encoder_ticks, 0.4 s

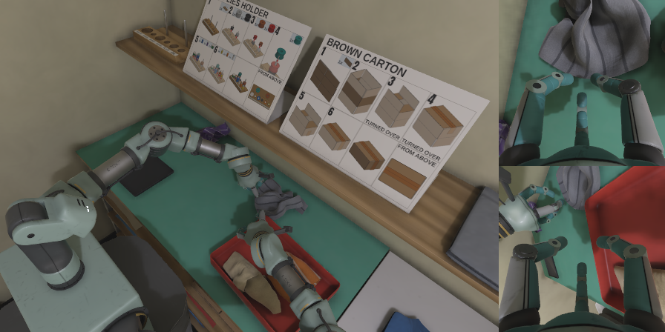R joints 86 45 -97 119 -137 47 44, 536 -59 125, 48 59 -65, -63 -29 -72, 52, tips 0 -34 146, 29 17 147, -29 17 147. L joints 99 13 -122 64 -100 58 -82, 702 91 61, 38 -7 -92, -46 -88 -12, 31, tips 0 24 147, 20 -12 146, -20 -11 146. Torso joints 295. Base. Camera 47 -437 1043, 53 46 -71, 70 -71 6
3031,2564,949,3407,486,2577,2550,52,0,-34,146,29,17,147,-29,17,147,3169,2191,661,2771,912,2705,1120,31,0,24,147,20,-12,146,-20,-11,146,295,0,0,2048

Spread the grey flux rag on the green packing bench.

2989,2615,967,3427,583,2478,2524,57,0,-37,146,32,19,147,-32,18,147,3146,2171,663,2736,912,2698,1114,31,0,24,147,21,-12,147,-20,-12,146,295,0,0,2048
